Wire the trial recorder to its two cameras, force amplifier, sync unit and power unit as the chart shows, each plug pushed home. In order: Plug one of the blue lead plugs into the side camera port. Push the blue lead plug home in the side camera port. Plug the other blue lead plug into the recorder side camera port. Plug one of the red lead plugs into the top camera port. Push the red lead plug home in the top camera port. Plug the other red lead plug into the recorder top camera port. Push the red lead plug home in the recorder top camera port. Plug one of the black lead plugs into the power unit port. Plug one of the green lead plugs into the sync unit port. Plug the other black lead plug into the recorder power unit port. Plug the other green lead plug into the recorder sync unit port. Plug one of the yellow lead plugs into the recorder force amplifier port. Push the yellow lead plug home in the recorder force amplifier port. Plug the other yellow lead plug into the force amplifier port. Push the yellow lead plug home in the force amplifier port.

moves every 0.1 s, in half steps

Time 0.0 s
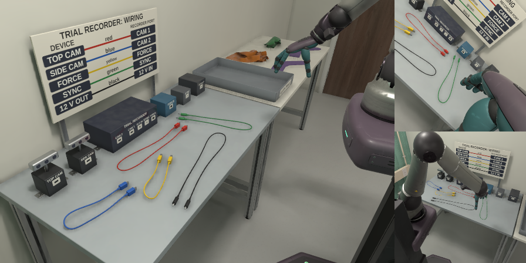C532 R592598515500600500406500535096t515488623i521606624m504606625r487607622l472604602e647484454

hold
R502504499
R502518499e500518500
R502536499e500536500
R499556498e503554503
R499568498e504564507
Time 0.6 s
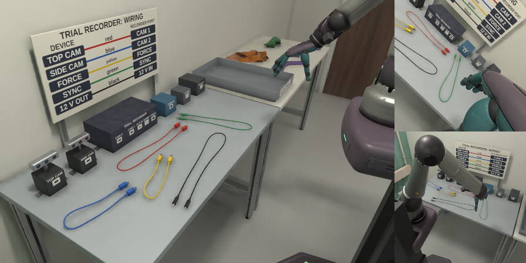C532 R592602515500600500406500535096t515488623i521606624m504606625r487607622l472604602e648488454

R499568498e504564507
R500562497e503562503
R500554497e500556497
R500542497e495550488
Re494534490
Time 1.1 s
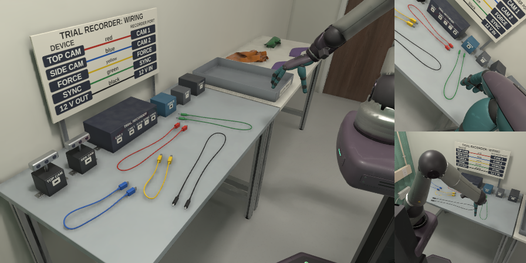C532 R592615515500600500406500535096t515488623i521606624m504606625r487607622l472604602e648500455

R500512500
hold
hold
hold
hold
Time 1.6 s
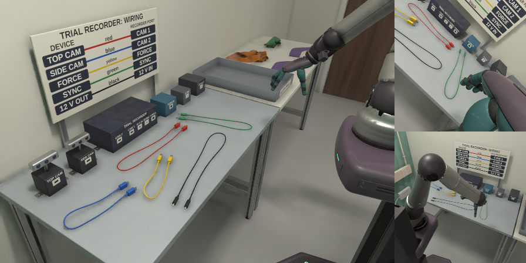C532 R592617515500600500406500535096t515488623i521606624m504606625r487607622l472604602e648502454

hold
Rm500498500
Ri498500500m500481499r500489501l500498501
Ri496500500m500456485r500458494l502476507
Ri495500500m502444462r502436467l506446496
Rm502457456r503447447l507438468
Ri498500500m502481467r502475452l504461454
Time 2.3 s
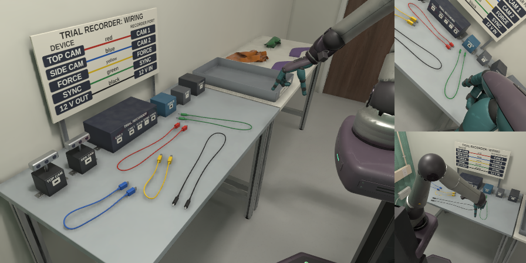C532 R592617515500600500406500535073t515488623i516605624m505548592r489543593l477552599e648502454

Rl501487464
Rm500499493l501500483
Rm500500496r500500498l501500495
Rl501500496 B503501499
Rl500500498 B512503495
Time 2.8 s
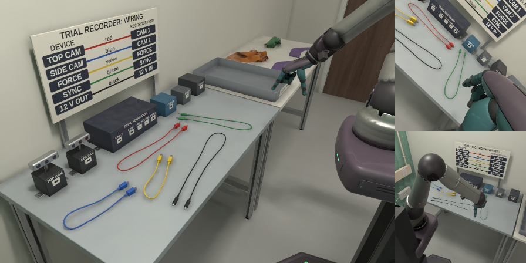C532 R592616515500600500406500535072t515488623i516605624m506544575r490540567l479539561e647502454

B524507490
B537510486
B547513482
B555515478
B561517476
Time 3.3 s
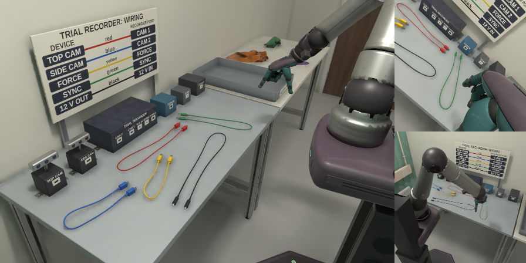C532 R580617518500600500408500539072t515488623i516605624m506544575r490540566l478539560e630502456

B565518475
B566518474
B565517474
B561516476
B554515479
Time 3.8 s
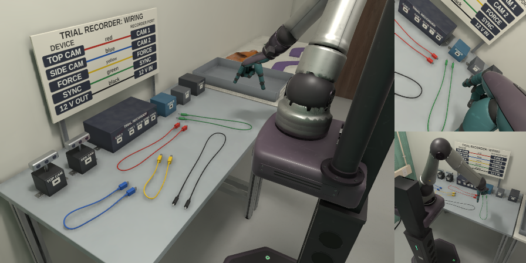C532 R555617527500600500412500548072t515488623i516605624m506544575r490540566l478539560e600502460

B545512482
B535510486
B524507490
B512503495
hold
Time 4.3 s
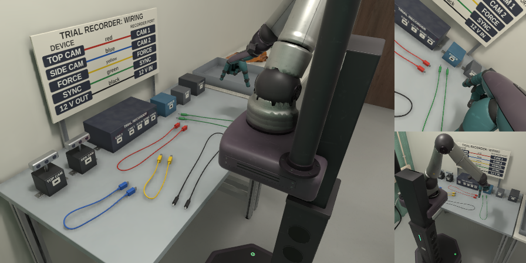C532 R541617534500600500415500552072t515488623i516605624m506544575r490540566l478539560e585502463

hold
hold
hold
hold
hold
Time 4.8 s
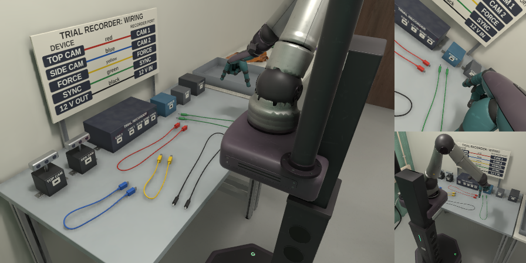C532 R542617534500600500415500552072t515488623i516605624m506544575r490540566l478539560e585502464

hold
R478506503487494497500t500503501i499497501
R455512508474486495500t500512501i499489501
R432520513462480493500i500489501
R420524514457478490500t500513500i500487500
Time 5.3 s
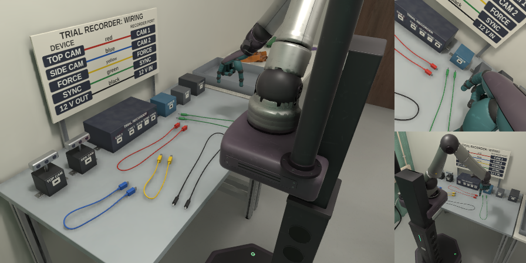C532 R536619535502599487411508546055t515499624i515594625m506544575r490540566l478539560e581503470

R415528512457476487500t500511500i500488500
R410530511458476485500t500513500i500487500
R410532511461474482500t500505500i500496500
R410532511462474480500t500515499i501487499m500500498r500501498l501501498
R410534511463472479500t500504500i500495500m500500499r500501500l501500500
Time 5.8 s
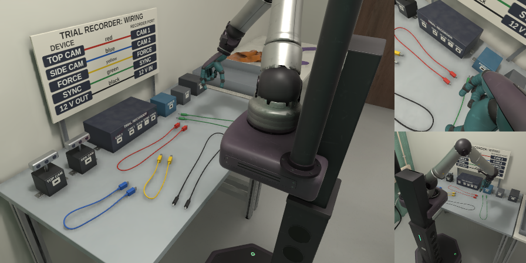C532 R519624536517591462407528525031t515515624i515578625m506544574r490540565l479539559e567513489

R409538510465472480500t500503500i500496500
R413544508468474480500t500505500i500494500r501500500
R421548507474476482500t499500500i500501500r500499500
R445538502483484486500t499500500r500499500
Rt500497500
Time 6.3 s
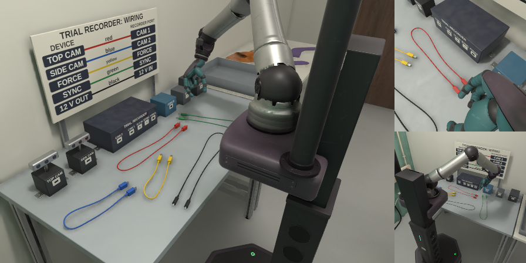C532 R504632538535579449409542504028t515517624i515577625m506544574r490540566l479539560e550529503

R490508497497496498500
R500500497r500501500
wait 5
R502496497
hold
hold
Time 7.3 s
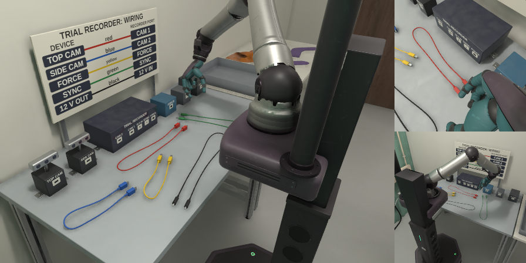C532 R504632538536578449409542502030t515516624i515577625m506544574r490540566l479539560e548531504

hold
hold
R491496483500488503500t500511500i500489500
R482492468499474504500t500505500i500496500
R470494451499460507500
R464496442498454509500t500503500i500496500
